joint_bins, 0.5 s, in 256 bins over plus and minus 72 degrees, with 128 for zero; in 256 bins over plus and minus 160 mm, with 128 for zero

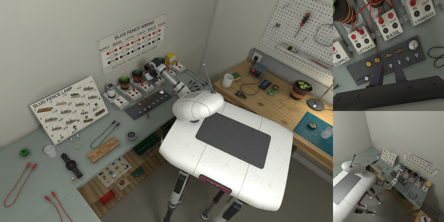R joints 89 87 -67 83 -100 104 21, 637 -460 1009, 14 -9 -99, -51 -86 0, 24. Torso joints 615. Base. Camera 51 642 2166, 24 -61 -76, -88 -46 9

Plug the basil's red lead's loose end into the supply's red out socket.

125 148 102 122 168 137 145 56 130 128 128 128
